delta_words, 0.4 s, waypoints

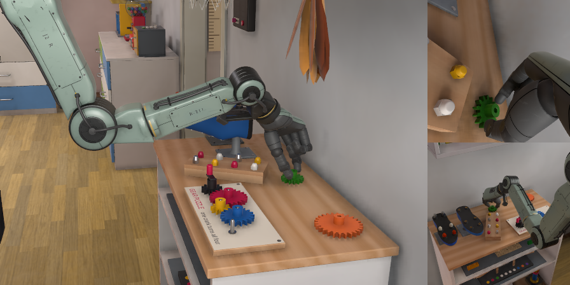R 199 477 1234, 32 93 -20, 53 0 85, 17, tips 20 30 148, 20 81 149, 8 53 89, -14 48 79. Base. Camera 508, 0 32 95, 100 -1 0

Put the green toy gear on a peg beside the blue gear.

R down 2 tipaway 0 close 3t500503501i500497501m500500501r501500500 B500500500
